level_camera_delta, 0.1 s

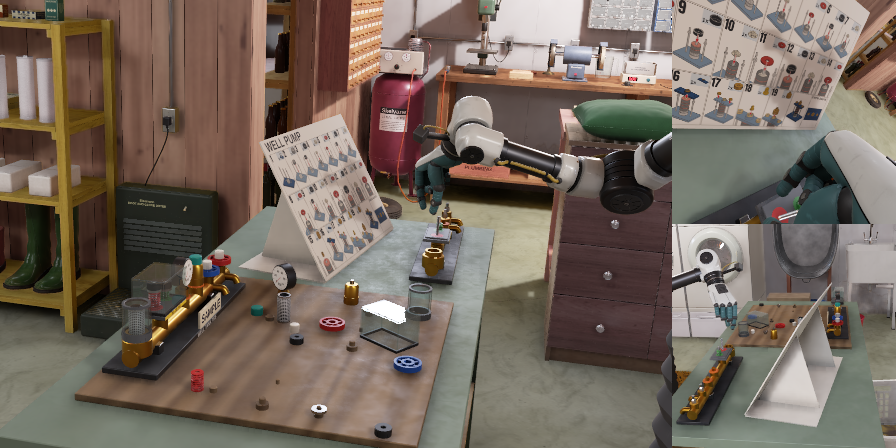R 210 450 1706, 0 100 1, -44 0 90, 11, tips 15 29 124, 15 65 125, 7 43 72, -9 40 64, -22 40 56. Base. Camera 1482, 1 28 96, 100 -4 0

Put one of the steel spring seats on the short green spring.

R475501448500489500499t500500500i500499500m499500502r500500501l500500501 B500500500
